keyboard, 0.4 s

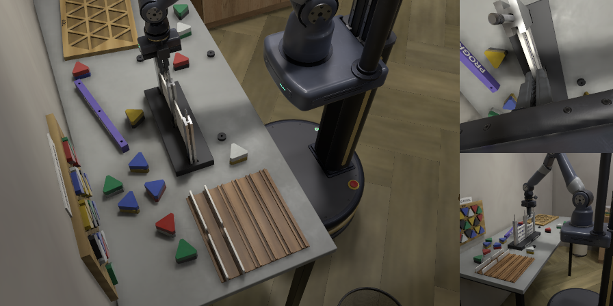R -202 970 985, 0 100 -1, 93 0 37, 4. Base. Camera 1167, -1 82 57, 100 1 0

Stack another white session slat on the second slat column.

> f43 x4
